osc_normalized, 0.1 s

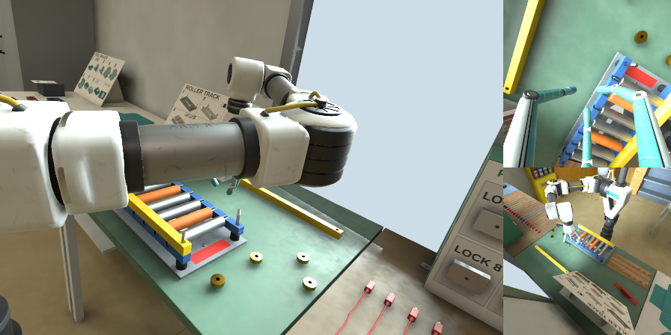R 543 14 99, -2 0 -100, -99 -13 2, 49, tips 0 -31 199, 26 15 200, -27 16 200. Base. Camera 118 -540 453, 62 68 -38, 77 -62 16

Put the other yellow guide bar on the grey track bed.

[0.145, -0.032, -0.008, -0.004, -0.006, 0.010, 0.44, 0.000, 0.000, 0.000, 0.000, 0.000, 0.000, 0.000, 0.000, 0.000, 0.000, 0.000, 0.000]
